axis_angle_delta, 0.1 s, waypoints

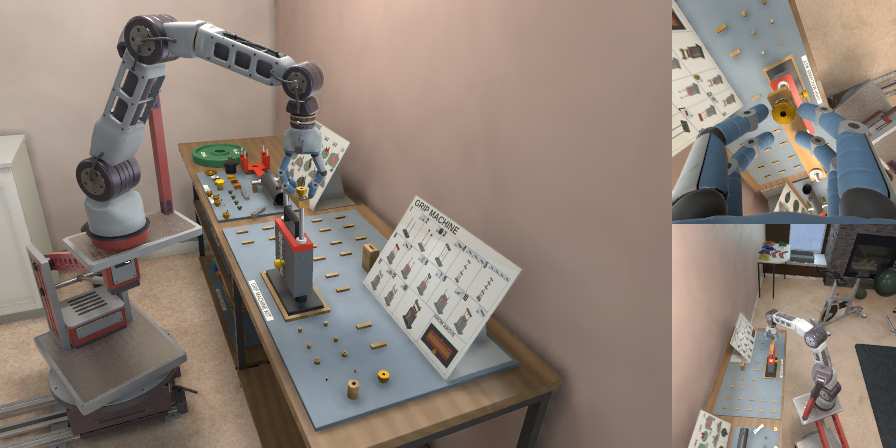R 800 257 355, 0 0 -100, -72 -69 0, 32, tips 18 -24 147, 18 24 147, -18 21 146, -18 -20 146. Base. Camera 1613 -484 798, -61 65 -44, 72 70 4

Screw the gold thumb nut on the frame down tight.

position: -0.5 -1.0 0.1; rotation: 0.01 -0.01 1.00 35.7; gripper: 3.2; thumb: 0.0 0.0 0.0; index: 0.0 0.0 0.0; middle: 0.0 0.1 0.0; ring: 0.0 -0.3 0.0
base: 0.0 0.0 0.0
